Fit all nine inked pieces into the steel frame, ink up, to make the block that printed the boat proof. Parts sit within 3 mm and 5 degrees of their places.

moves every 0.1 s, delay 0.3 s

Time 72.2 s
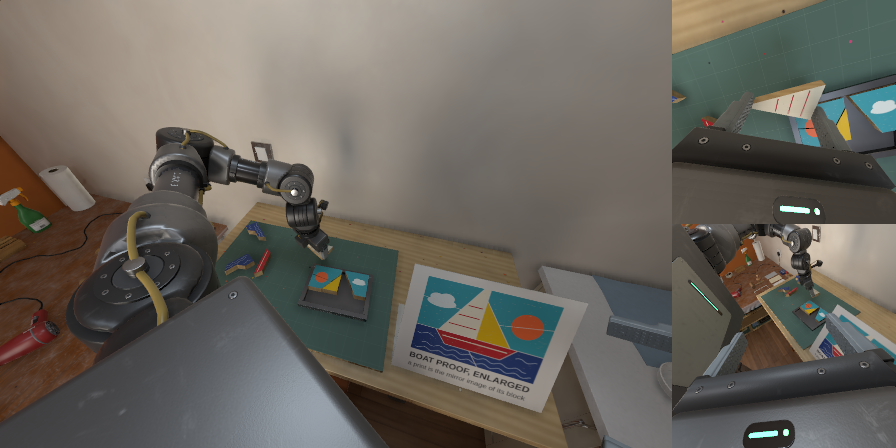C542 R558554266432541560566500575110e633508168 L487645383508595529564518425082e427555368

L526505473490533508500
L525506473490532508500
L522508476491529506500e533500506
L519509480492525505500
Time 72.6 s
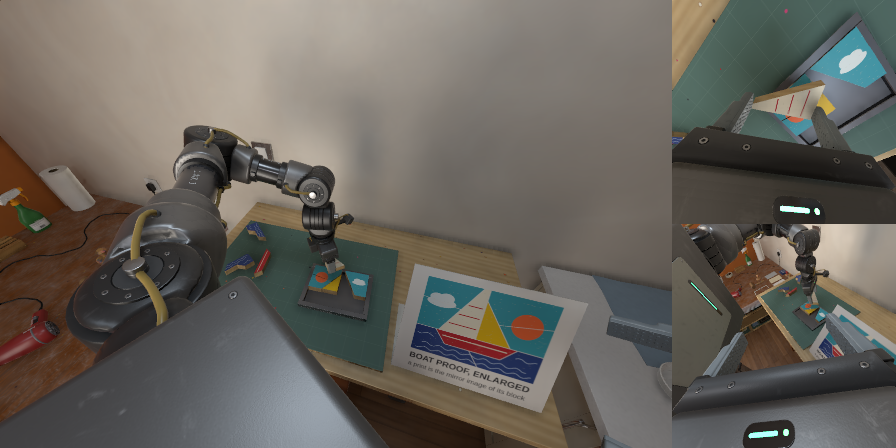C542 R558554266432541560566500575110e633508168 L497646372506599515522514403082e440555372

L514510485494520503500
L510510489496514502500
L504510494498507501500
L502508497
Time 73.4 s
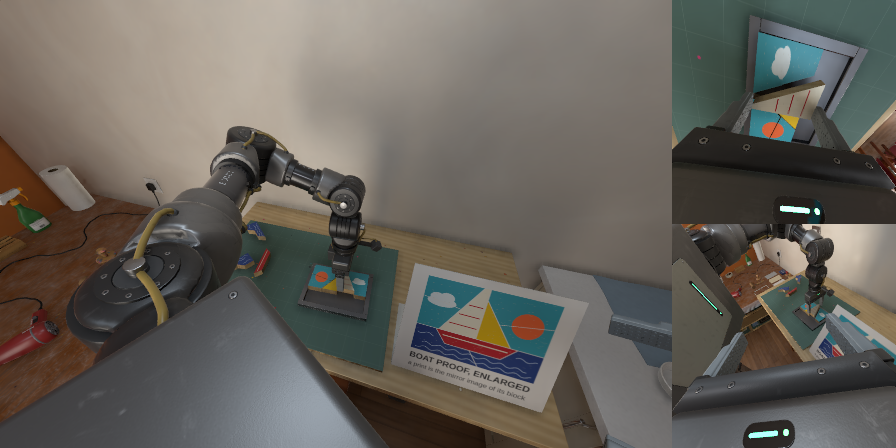C542 R558554266432541560566500575110e632508168 L507652361500600500476500403082e454558373

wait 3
L500500499
L501502498500501500500
L501505498
L501509499
L500511500
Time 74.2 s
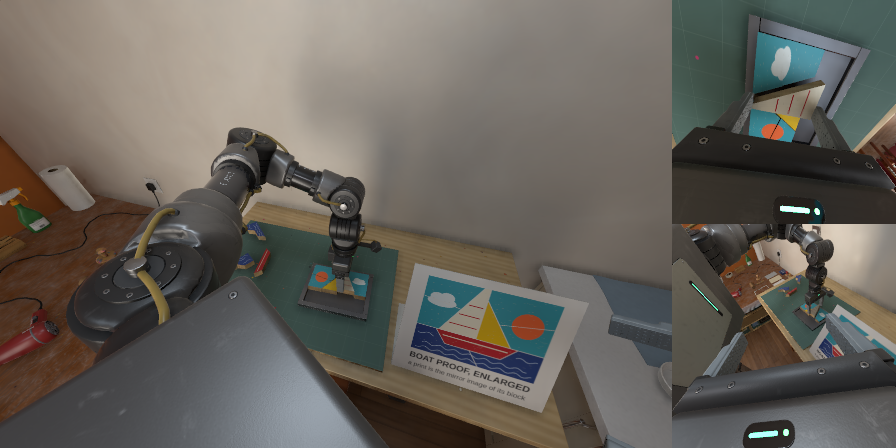C542 R558554266432541560566500575110e633508168 L507653361500600500476500403082e454558373

L499511501
L499509502503500499500
L500507503505500498500
L500504503505500498500
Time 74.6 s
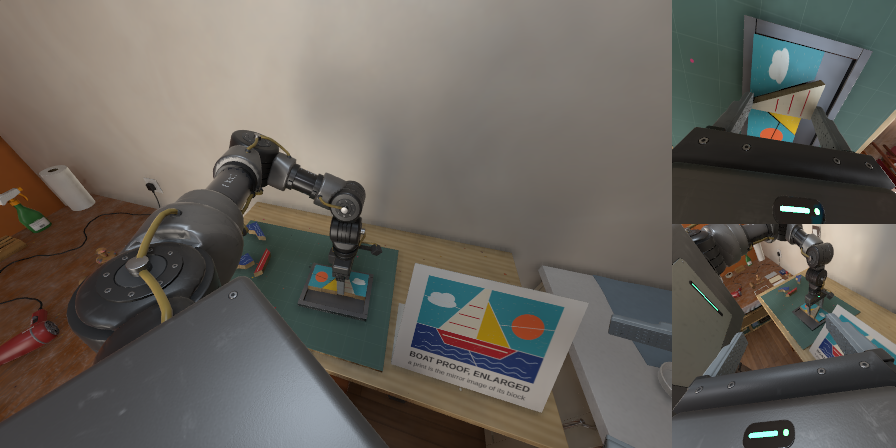C542 R558554266432541560566500575110e632508168 L507657361500600500475500403082e455560373

L500502504
L500501503
hold
hold
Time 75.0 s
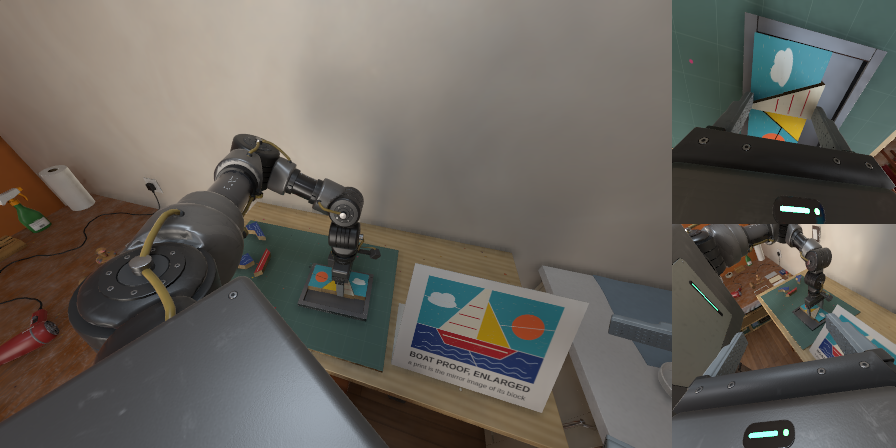C542 R558554266432541560566500575110e632508168 L507659362502600505475505403082e454561373

hold
hold
L500500500500500501510
L500500500500500501506
hold
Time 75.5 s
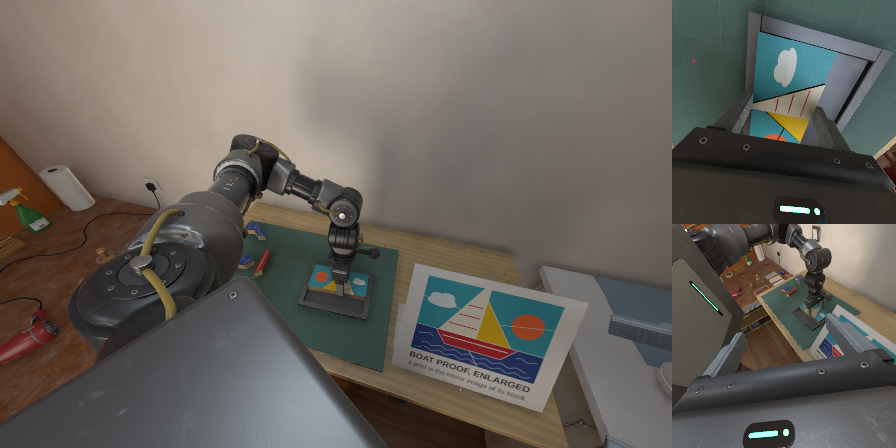C542 R558554266432541560566500575110e632508168 L507659363502600505475505403082e454561373

hold
L500500501
L500500502
L501499503
hold
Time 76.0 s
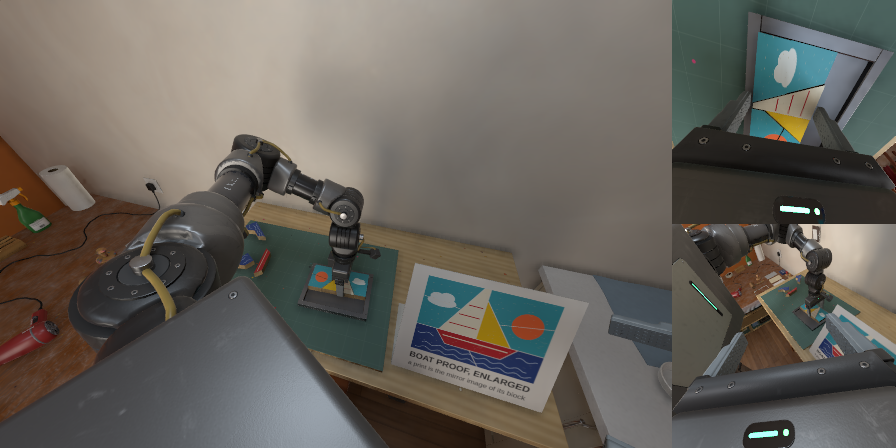C542 R558554266432541560566500575110e632508168 L507659363501600505475505403088e455561373

L501496501
L500490500
L496482503501497499500
L490475507502492499500
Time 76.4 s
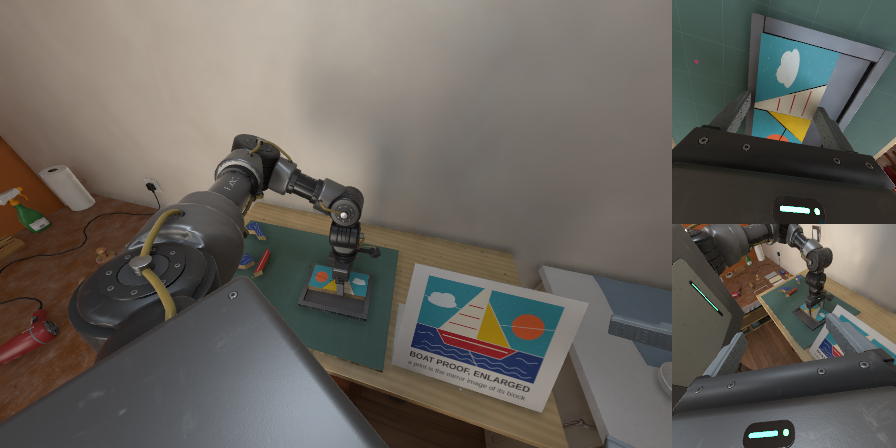C542 R558554266432541560566500575110e633508168 L508659363501600505475505403088e455561373

L482474514505485498460
L472476521507477497460
L466482526509471495460
L463487529510468493469
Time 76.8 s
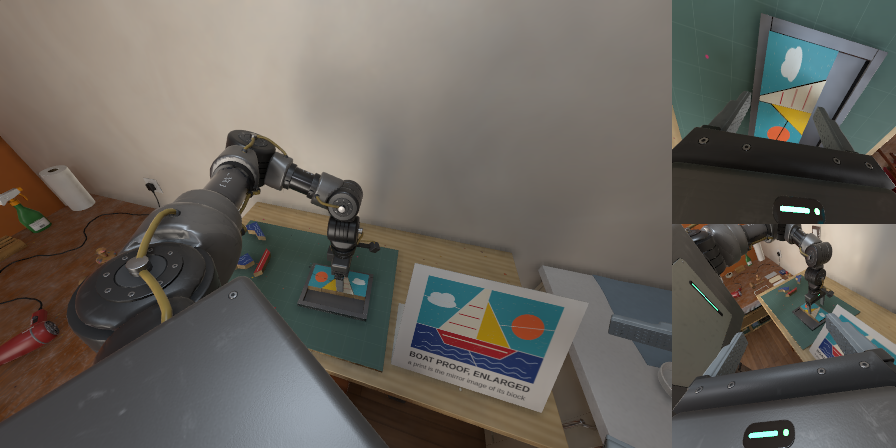C542 R558554266432541560566500575110e632508168 L505652365502600507481507402088e449557373

L462491530510468492500
L462493530509468492500e458496487
L461494530508468491500e457494485
L460496530507467491500
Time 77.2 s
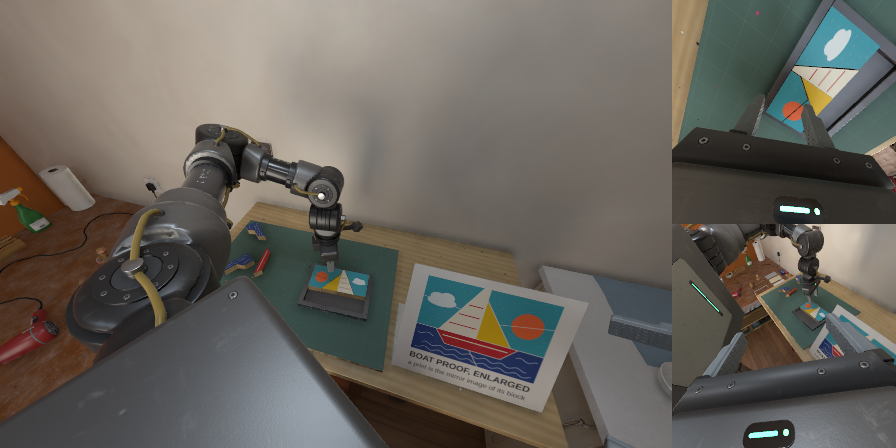C542 R558554266432541560566500575110e632508168 L493645375504598519519518403046e433554370

L457498531506466491500
L456499531504465491500
L455499532502465491500
L455501531501464491500
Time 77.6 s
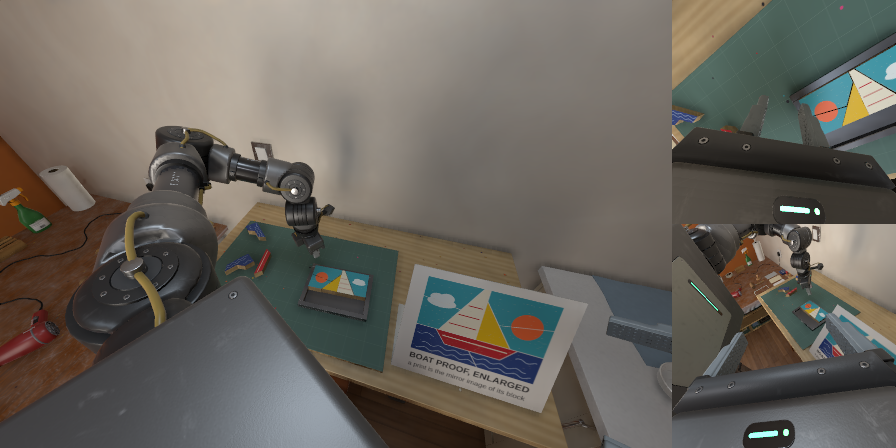C542 R558555266432541560566500575110e633509168 L478644386504595531559522422043e418554364

L455502531500464492500
L455503530500464493500
L456504529500465495500
L456505529501464496500
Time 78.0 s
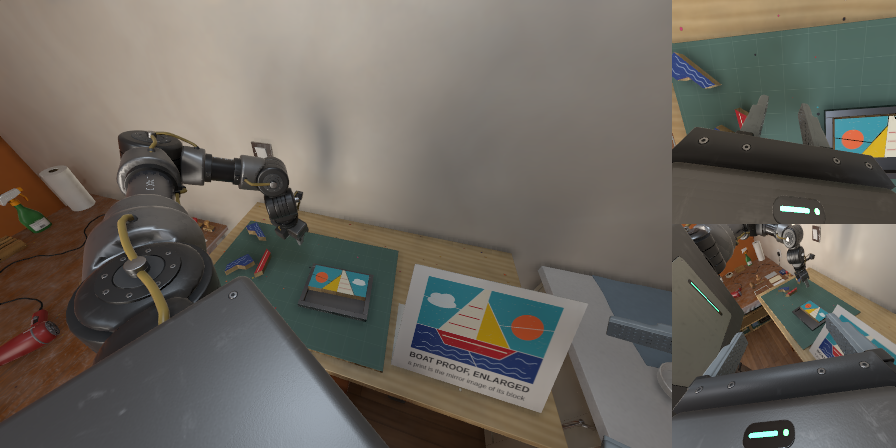C542 R558555266432541560566500575110e633509168 L462644398500594534590515458043e408553359

L456506529502465496500
L455507530503465497500
L458509527504468497500
L463510525505471498500
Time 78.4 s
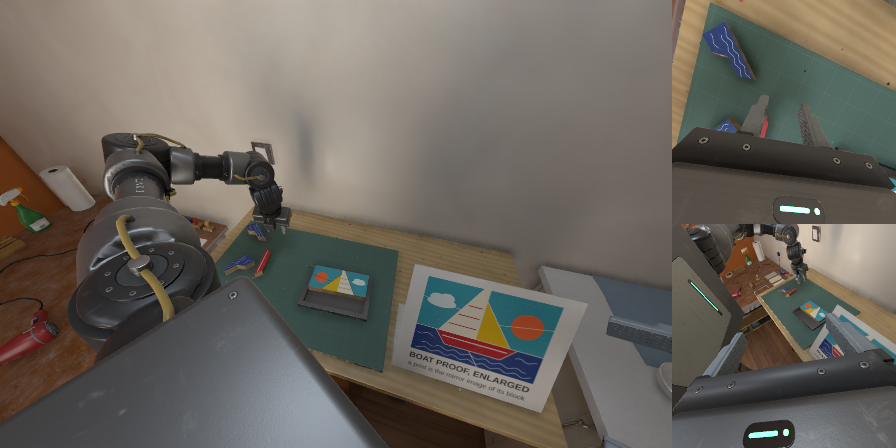C542 R558555266432541560566500575110e633509168 L445646410491594532600508503043e406553357

L471511519505477498500
L481511514504484499500
L489511508503491499500
L495509503502496500500
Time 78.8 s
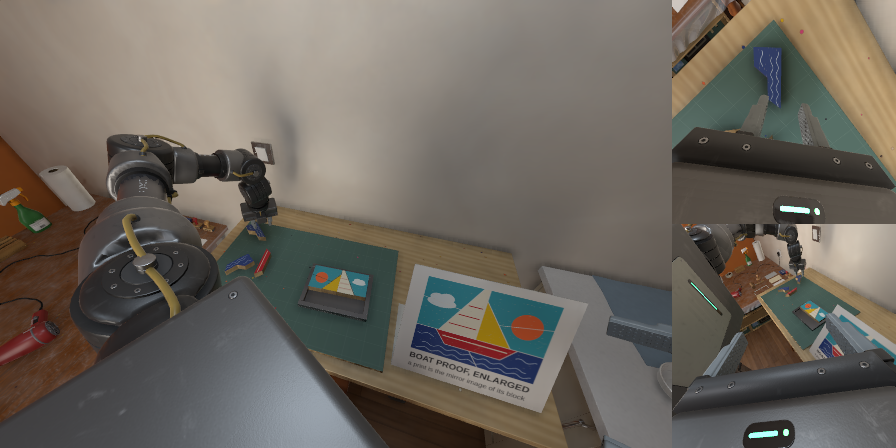C542 R558555266432541560566500575110e633509168 L430649420482593531590503543043e407555358

L498506500
L500504499
L501502500
L501501500
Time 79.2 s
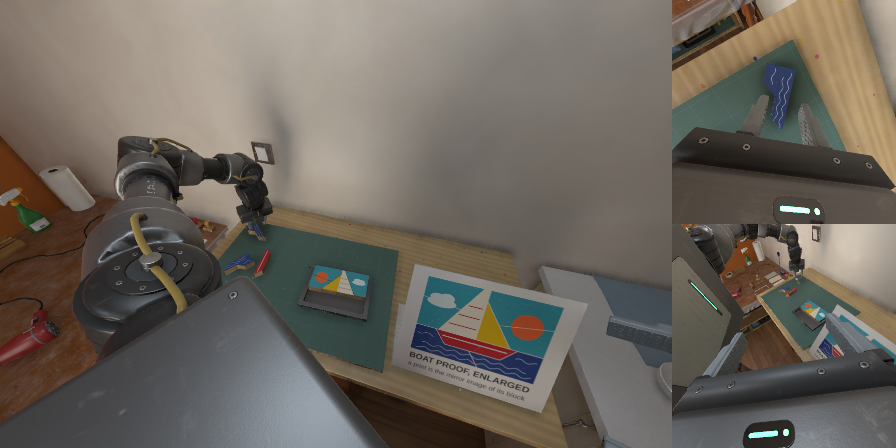C542 R558555266432541560566500575110e633509168 L426653423479592532584500554043e409556359

hold
hold
hold
L500505498
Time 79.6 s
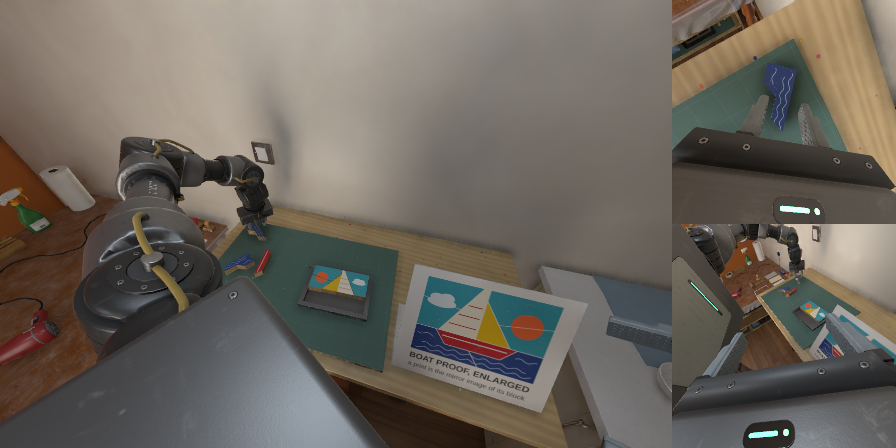C542 R558555266432541560566500575110e633509168 L426654423479592532585500553043e409556359

L501511496500501500500
L501516497
L500516499
L499514500e506501504
L500510500
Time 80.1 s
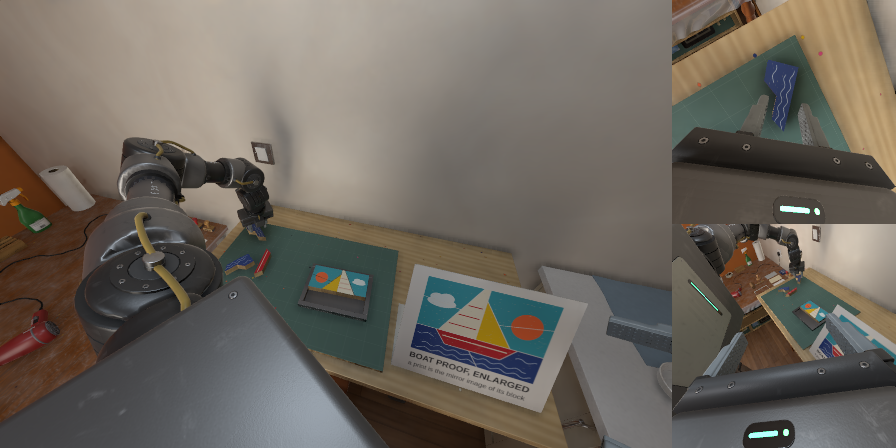C542 R558555266432541560566500575110e633509168 L426657422480592533585500553043e410557360

L501505500
hold
hold
hold
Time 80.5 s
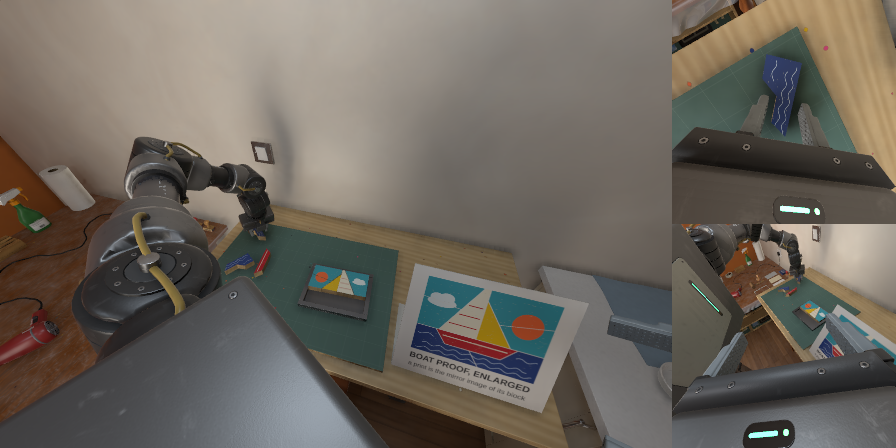C542 R558554266432541560566500575110e633508168 L426661422480592533585500553043e412558361

L500500500500500500460
L500500500500500500460
L500500500500500500460
L500500500500500500466
hold
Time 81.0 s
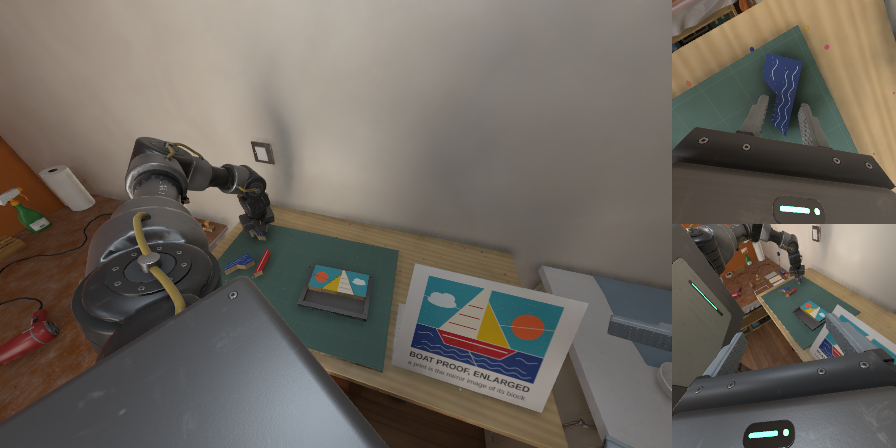C542 R558554266432541560566500575110e633508168 L426661422480592533585500553035e412558361

hold
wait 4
L500493500
L501485498500501500500
L507476493498506500500
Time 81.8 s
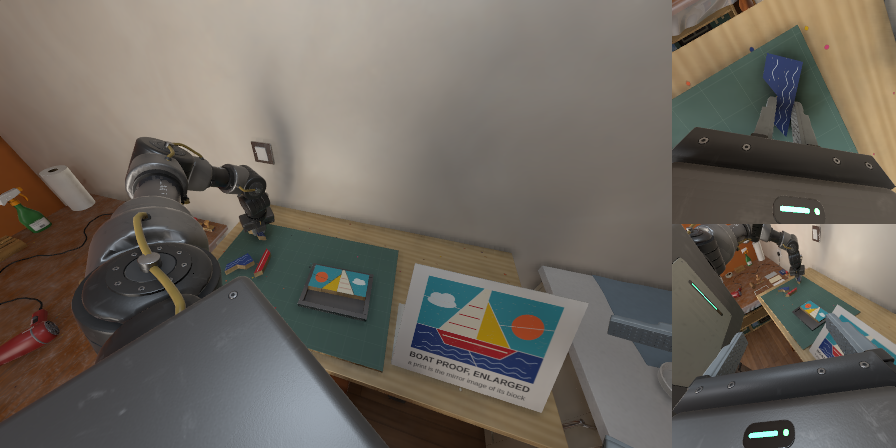C542 R558554266432541560566500575110e633508168 L426661422480592533585500553022e412558361

L516472485496512499500
L527473474494522500500
L537477465494530500500
L544483459495536502500
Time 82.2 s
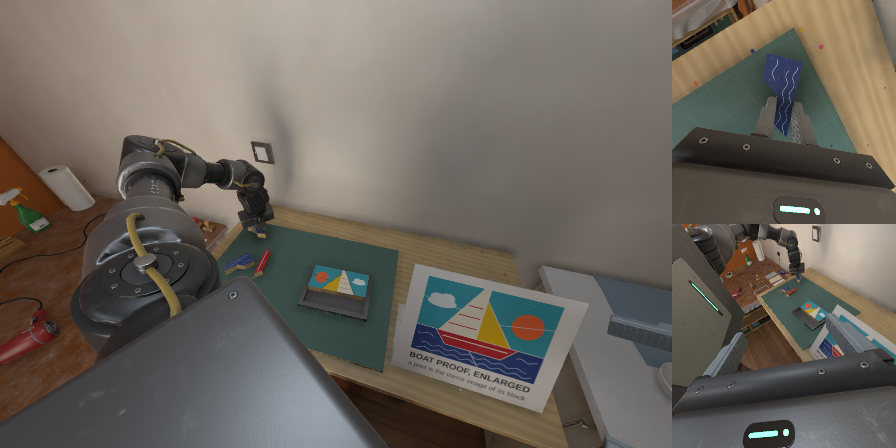C542 R558554266432541560566500575110e633508168 L429654419482593532589501547022e408555358

L546487458497538503500
L548491456498540505500
L547494456499540507500
L547496456500539508500
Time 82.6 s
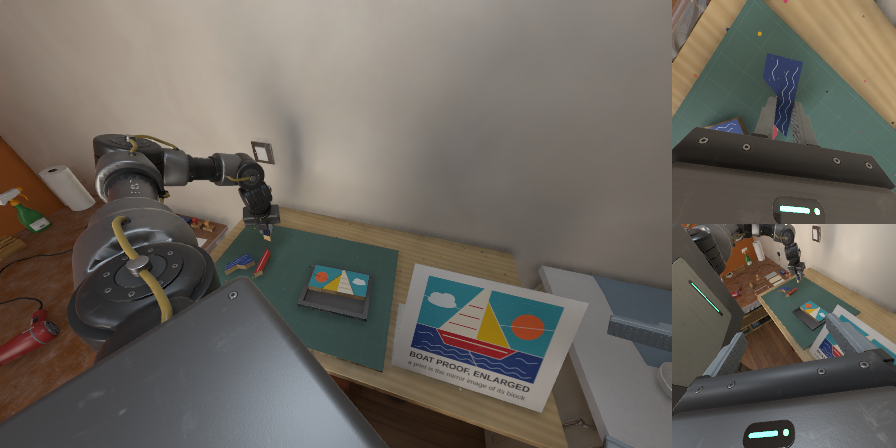C542 R558554266432541560566500575110e633508168 L446646403495595532600506499022e402553355

L547497456500539509500
L547498454499539509500
L546499455497539508500e531503519
L544501456495537506500e531501519
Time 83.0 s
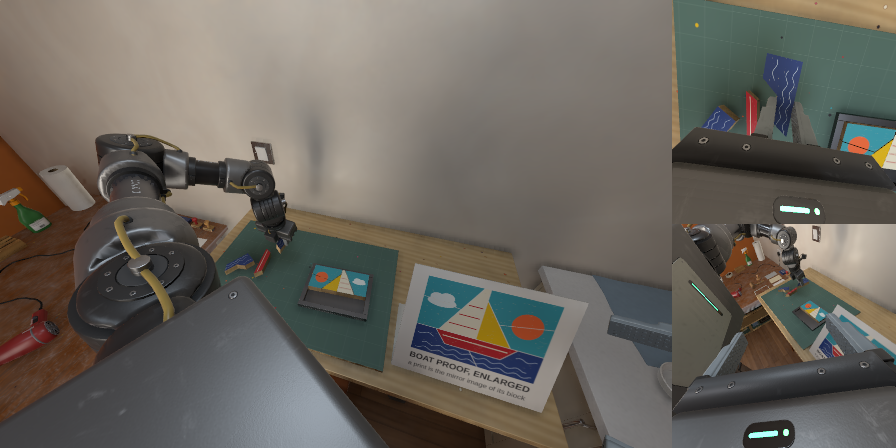C542 R558554266432541560566500575110e633508168 L461645389501594533589515456022e406553357

L543502458494536503500e530501515
L541503459493535500500e524502511
L539503461492533498500
L537504463491532495500
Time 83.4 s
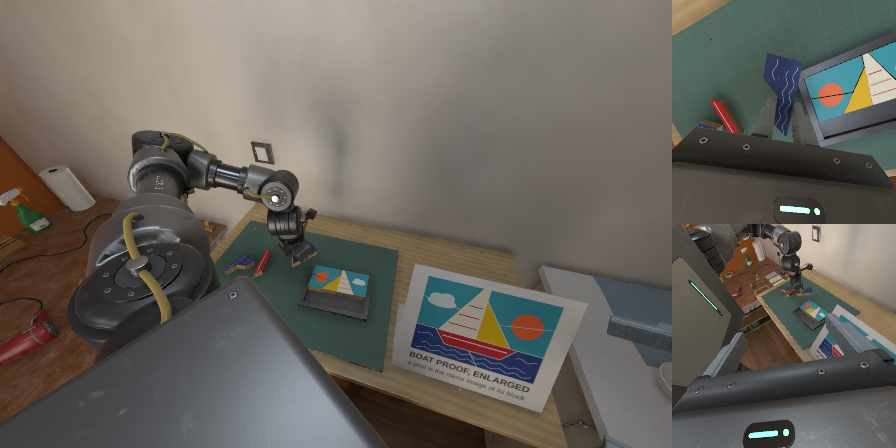C542 R558554266432541560566500575110e633508168 L477645372507596527556518419022e417554364

L535504465491530493500
L534505466492529491500
L533505467493527490500
L529507471494524489500
